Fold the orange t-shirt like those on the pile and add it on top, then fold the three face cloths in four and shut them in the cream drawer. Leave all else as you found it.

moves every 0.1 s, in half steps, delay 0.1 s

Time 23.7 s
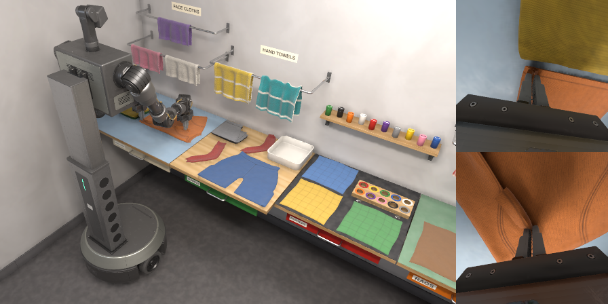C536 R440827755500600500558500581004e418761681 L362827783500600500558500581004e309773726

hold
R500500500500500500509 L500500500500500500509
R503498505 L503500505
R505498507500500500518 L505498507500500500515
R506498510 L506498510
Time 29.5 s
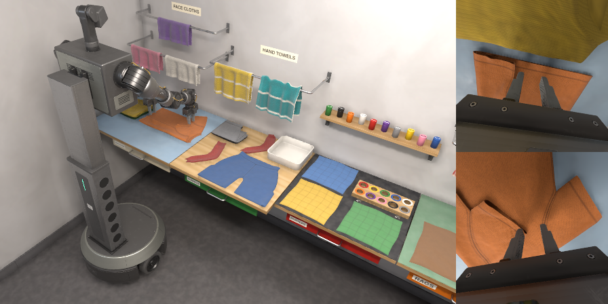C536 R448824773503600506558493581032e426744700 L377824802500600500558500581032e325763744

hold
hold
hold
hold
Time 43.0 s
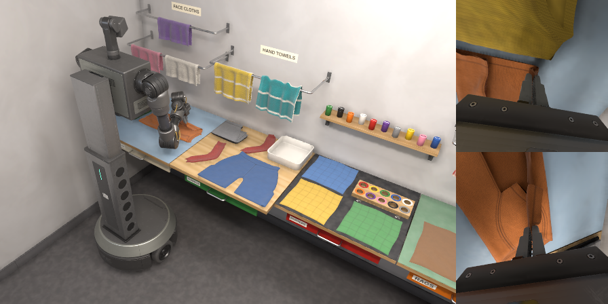C536 R439816756515596522556474578004e424793673 L383824812500600500558500581004e331788758

R473542465475500519500 L495512495
R477542468475500519500 L497512495
R481540475478500516500 L497512495
R489528485486500509500 L497508497
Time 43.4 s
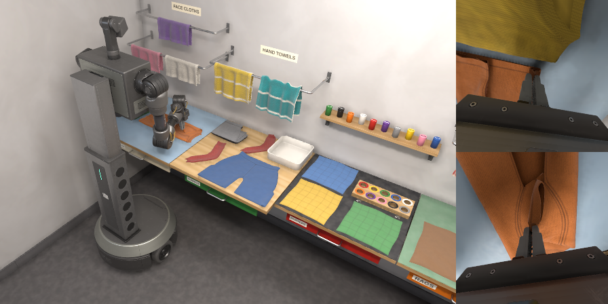C536 R434824749503600505558495581004e415793674 L382827811500600500558500581004e330789757

R495510495493500505500 L498504498
hold
R500500500
hold
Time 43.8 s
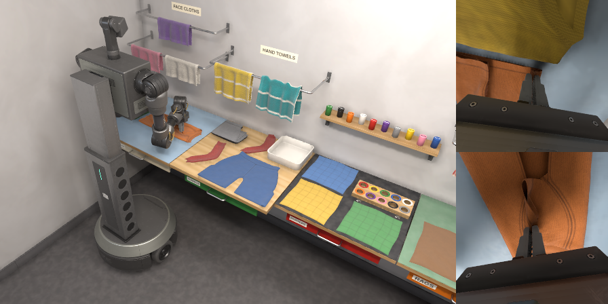C536 R433826748500600500558500581004e413792676 L381828811500600500558500581004e329789756

hold
R500502498 L498500498
R499502496500500500510 L497502495500500500510
R497502493 L495504493
R495502493500500500512 L494504492500500500516
R494502492502500498500 L494502492
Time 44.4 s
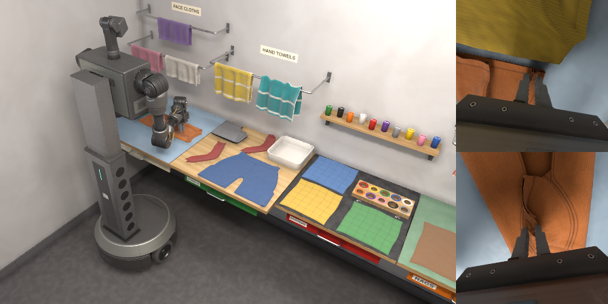C536 R433827747500600500558500581014e413793675 L381828810500600500558500581014e329790755

R492502492503500497500 L492500490
R489500487505500497500 L491500486
R487498487505500497500 L487500483
R485500484 L488502481
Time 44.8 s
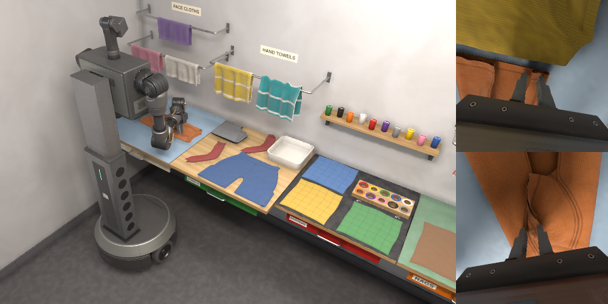C536 R432827745501600502558498581020e413793672 L379828808500600500558500581020e327790754

R485500486503500497500 L488502481
R485500486505500497500 L488502481
R485500484505500497500 L488500481
R485500484505500497500 L488500481
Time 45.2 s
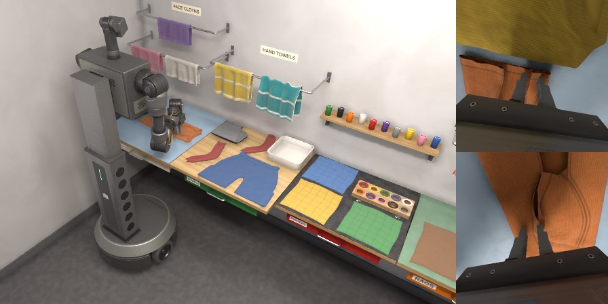C536 R429827742504600505558494581020e413794667 L377828804500600500558500581020e324792751

R485500484 L486502480
R483500486502500498500 L488502481
R487498487505500497500e512502472 L488500481
R499486485510500492500 L497486485502500498500
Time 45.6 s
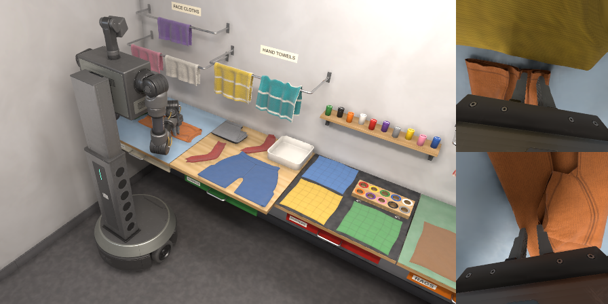C536 R425827739505600507558491581020e413794662 L374829800500600500558500581020e321793747

R513472487515500489500 L505472487507500495500
R522464486517500487500 L509462488508500494500
R523464489519500488500 L509462490508500494500e497500493
R521464488520500486500 L510462492508500494500e501500496
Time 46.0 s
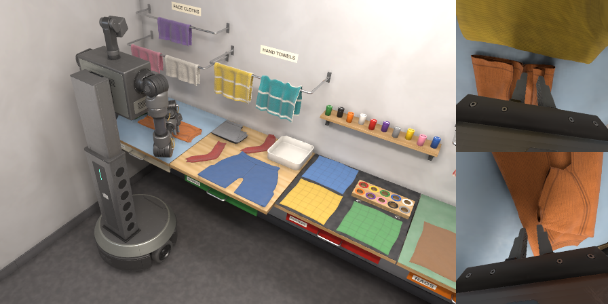C536 R427822736512598516557480580020e419794654 L375824797503600504558496581020e318793746

R521464488517500487500 L510466490507500495500
R514476493510500492500 L506478493505500497500
hold
hold
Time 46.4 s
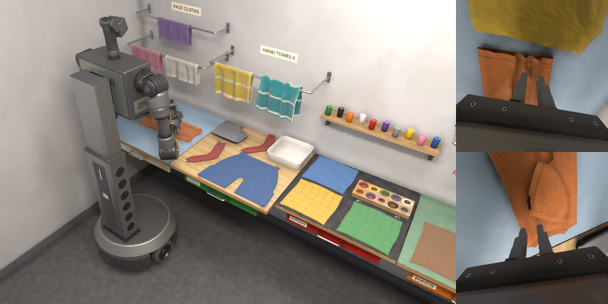C536 R431816734519594528555466576020e427793648 L377817795506599509558490581020e318793746

hold
hold
R525496481503500497520 L504506509497500503487
R549490466505500495500 L505514522493500505500
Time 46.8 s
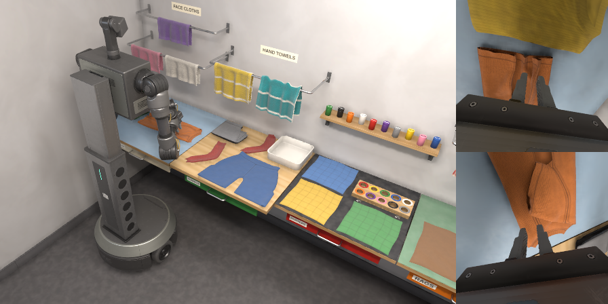C536 R431815734520594528555466576020e427793648 L376817796506599509558490581020e318793746

R561488456507500495500 L508518528492500506500
R561488456507500495500 L506520526492500506500
R561486456507500495500 L504518526493500505500
R561486456508500494500 L504518526493500505500
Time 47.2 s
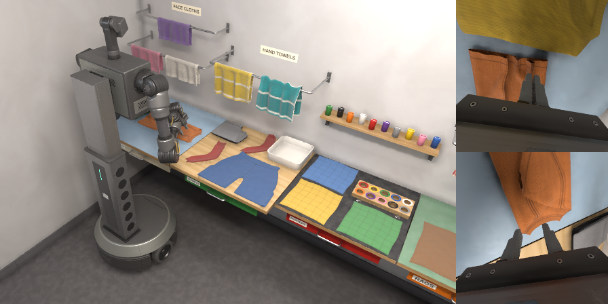C536 R442813727522592532554461575040e427792638 L378821800502600504558496581003e323792749

R568486452508500494500 L504520517495500503500
R576486447506500493500 L503522507
R581486442505502495500 L500522500
R583486441505502495500 L498522502
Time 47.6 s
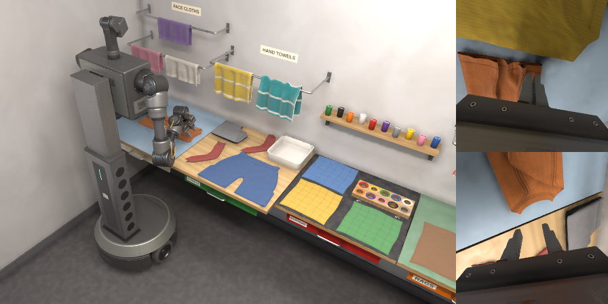C536 R456811718525590536552456573040e421790629 L378825804500600500558500582003e326791751

R581488442506502493500 L500522502
R578490446506500493500 L500522502
R551496464 L502514500
R522500486
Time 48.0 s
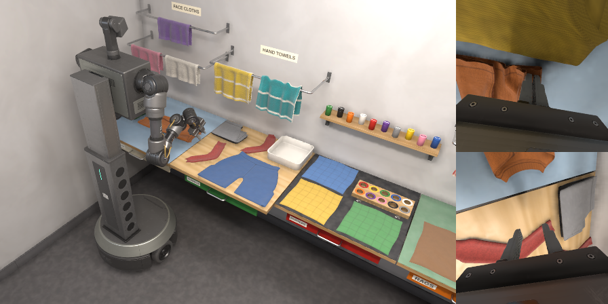C536 R472808706528587540551451571040e414792635 L378829804500600500558500581003e325791751

hold
hold
hold
hold
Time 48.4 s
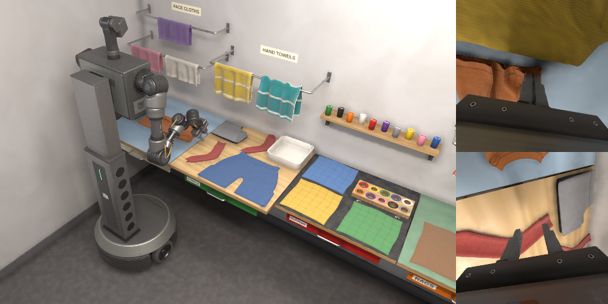C536 R474808704529587540550450571040e414792636 L378830804500600500558500581003e325791750

L505502505
L510502510
L513502515
L513502515
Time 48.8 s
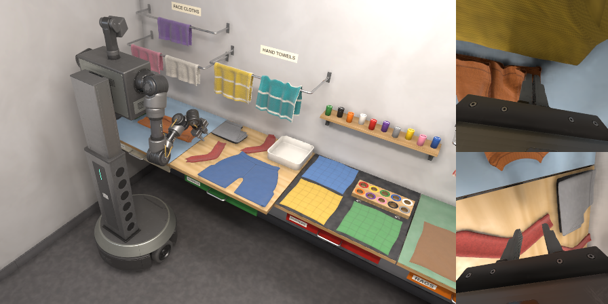C536 R474808704529587540550450571040e415792636 L379830805500600500558500581003e326791751

L513502515
L511500513
L506496508
L502492502
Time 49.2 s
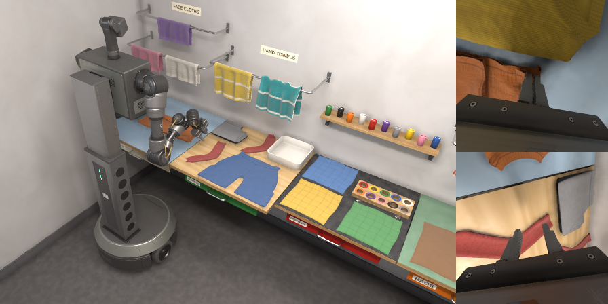C536 R474808705529587540550450571040e415792636 L382830808500600500558500581003e328790754

L498488500
L498488500
hold
L500496500
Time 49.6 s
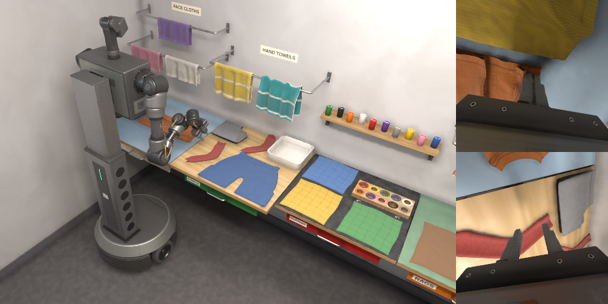C536 R474808705529587540550450571040e415792636 L382828808500600500558500581003e329790754

hold
hold
hold
L492500490
L486502482
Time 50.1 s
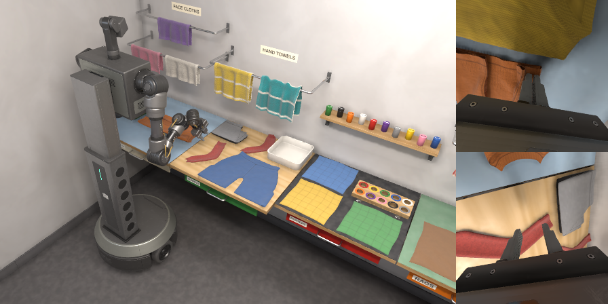C536 R474808705529587540550450571040e415792636 L382827808500600500558500581003e329790754

L481502477
L481500477
L481500475
L481500477
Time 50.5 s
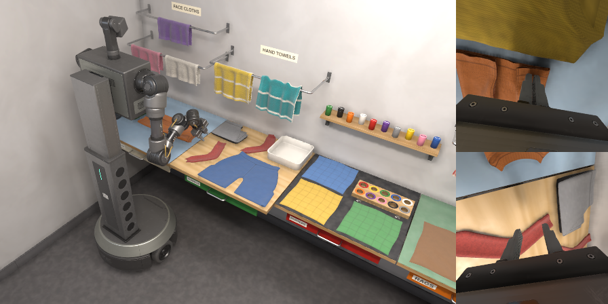C536 R474808705529587540550450571040e415792636 L379827804500600500558500582003e325791751

L481502477
L481500477502500500500
L479492477510500494500
L476482480517500487500
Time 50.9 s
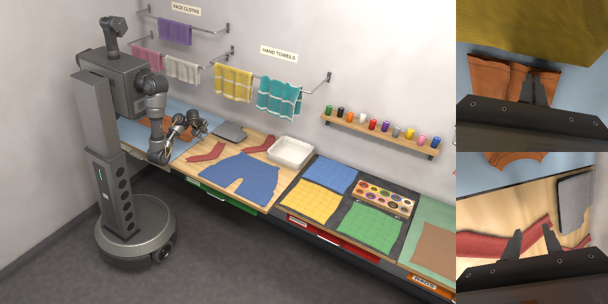C536 R474808705529587540550450571040e415792636 L375828799500600500558500581003e321793747

L474476480522500483500
L474472480522500483500
L474472480524500483500e425500460
L476474480522500483500e426498467
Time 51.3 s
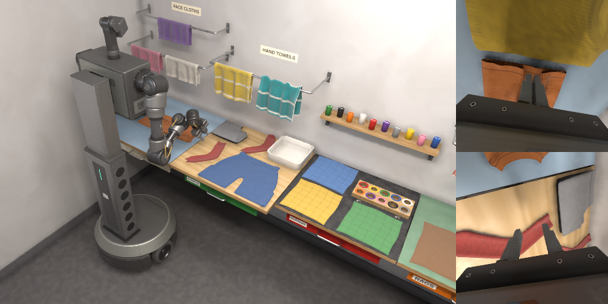C536 R474808705529587540550450571040e415792636 L370823795510598515557482580003e308794740

L485484486515500489500
L493494494505500495500
hold
hold
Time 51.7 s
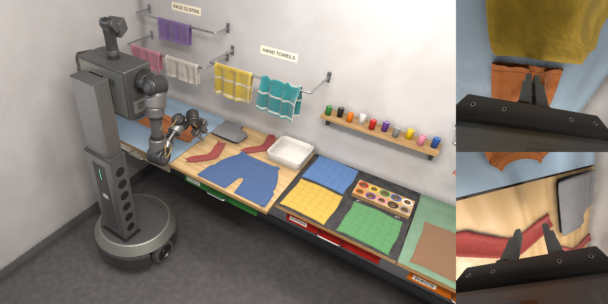C536 R474807705529587540550450571040e415792636 L366819792518595526555469577003e297794736

hold
R500494500e492496506 L500494500
R500482500e492482506 L500482502e502482498
R500464500e497466503 L500466502e500466498
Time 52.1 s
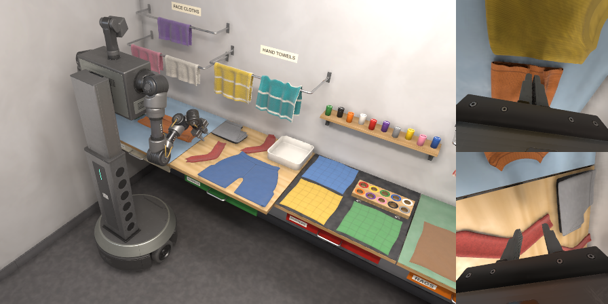C536 R474807705529587540550450571040e414792636 L367819792518595525555469578003e298794735

R500452500e505456495 L500452500e500456500
R500446500e508452492 L500446498e502454502
R500446500e508452494 L500446500e502454502
R500458500e495456503 L500460500e498456500
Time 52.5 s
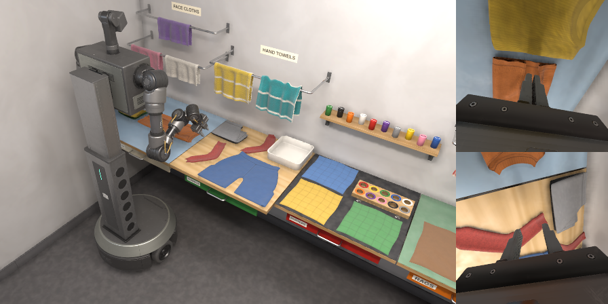C536 R475798705529587540550450571040e415784636 L367810792518595525555469578003e298786736

R500474500e487464511 L500476500e497462497
Re490482510 L498492500
hold
hold
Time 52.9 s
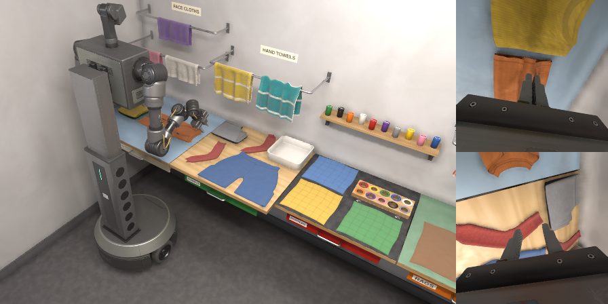C536 R474792705529587540550450571040e413777637 L367805792518595525555469578003e298778735

hold
L502498500
hold
Le490498516
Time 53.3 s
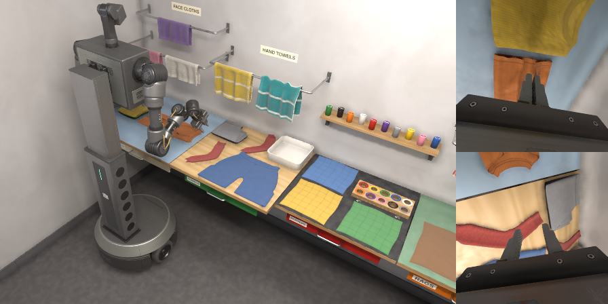C536 R475793705529587540550450571040e414777637 L367805792518595525555469578003e298779735

Le478496532
Le474494543
Le476492544
Re480502516
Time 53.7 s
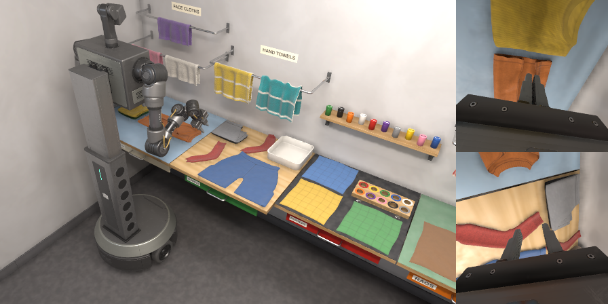C536 R475793705529587540551450571040e414777637 L367805792518595525555469578003e295778741

Re457504537 Le493496515
Re442504555
Re441502560
Re445500563
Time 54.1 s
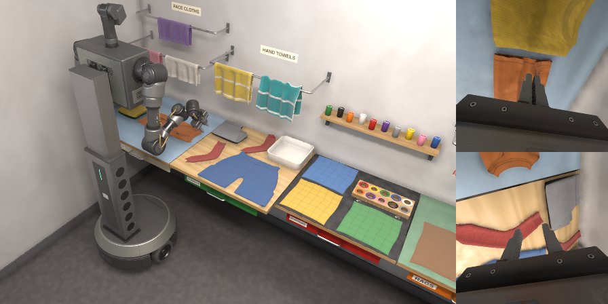C536 R475793705529587540550450571040e407778643 L367804792518595525555469578003e292777745

R500500500500502500496e449496564 L500500500500502500540
R494506509501510504500e463496537 L494500501503512503540
R485514521502522511500e484498498 L486502499507526506540
R479518528501530515500e503500470 L480504498508534508540
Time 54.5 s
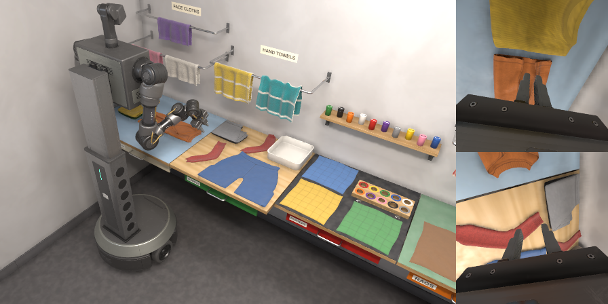C536 R474793705529587540553451569036e397777654 L366805792518595525558469576017e292777744

R479516528500532516500e519500463 L478502497508536508528
R479518528500532516500e528502467 L480502499508536508500
R479520530502532517500e534502475 L480504499508538508500
R478520532502530517500e537504482 L480504499510536509500
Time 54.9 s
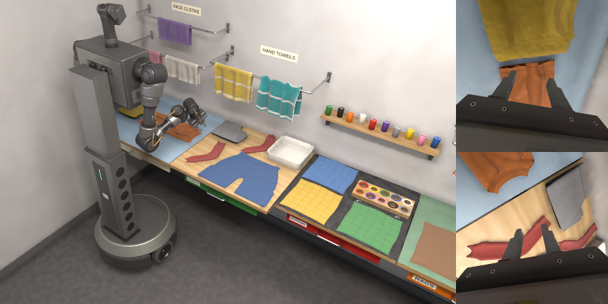C536 R470797711527590534571457556036e400778647 L362805792519595526576469557060e290777739

R478516532502530517500e537502492 L480502499510536509500
R476516532500532516500e535502500 L480504499510536509500
R477518530500532516500e531504507 L480504499508536508500
R478518532502532517500e527504514 L480504499508538508500
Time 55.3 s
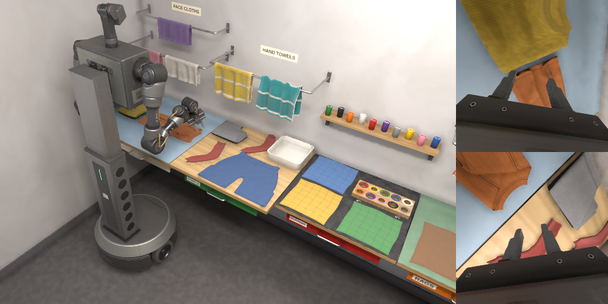C536 R465800717524593529586466539036e408778644 L358806792520594527590471534060e288777733

R479518530502530519500e520504519 L480502499508536508500
R478518532502530519500e517502522 L480502499508536508500
R478518532500530516500e513502525 L480504499510536509500
R476518532500532516500 L480504499510536509500
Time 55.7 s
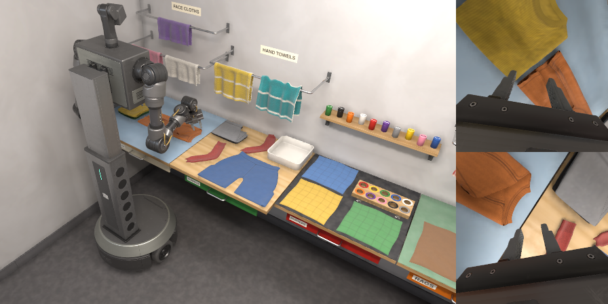C536 R461804723518595525596477518036e413779648 L354806792522594527596475508060e290777724

R476518532500532516500 L480504499510536509500
R476518532500530516500 L480504499508538508500
R479516530500530516500 L480504498508538508500
R478518532500530516500 L480504498510536509500
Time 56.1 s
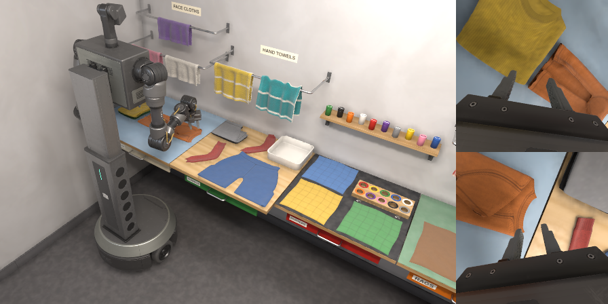C536 R456808730512597521599488497036e415779653 L350807791524593527596480481060e296777715

R478516532502532517500 L480504499510536509500e521498478
R476516532502532517500 L477504501510538510500e524498483
R476516532500530516500 L479504501508538508500e531498482
R478518532500530516500 L480504499508536508500e535496483
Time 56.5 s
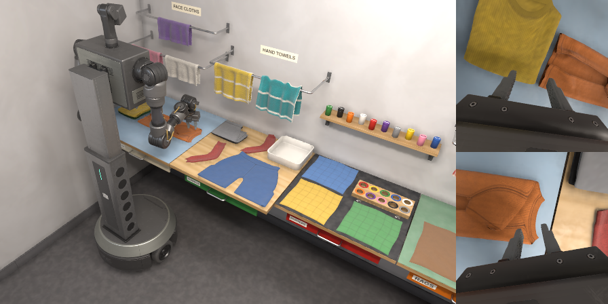C536 R452812736505598520597500475036e414779659 L346808791526593527589488456060e303776709

R478518532500530516500 L482504498510536509500e523498491
R478516532500530516500 L480504499510536510500e506500499
R476516532501530515500 L478504499508536510500e506502501
R483512523502522511500 L484502500507526506500e506500501
